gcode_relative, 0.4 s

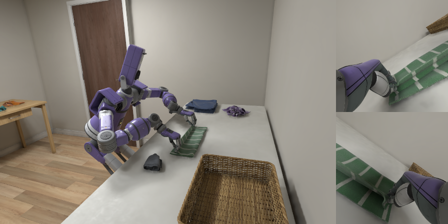R 537 -181 817, 17 2 -98, 99 0 17, 0, tips 16 44 124, 23 55 127, 6 44 122, -13 47 121. L 537 226 815, 40 -9 -91, -91 2 -40, 0, tips 17 -43 123, 22 -55 127, 4 -50 125, -13 -48 122. Base. Camera 893 -1225 1393, -34 89 -30, 94 34 -5

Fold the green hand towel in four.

T1 G91 G1 X-4.1 Y-0.1 Z-8.3 A-0.7 B1.4 C0.0 S0.0
T2 G91 G1 X0.5 Y-0.3 Z-8.4 A0.6 B-2.4 C-0.1 S0.0
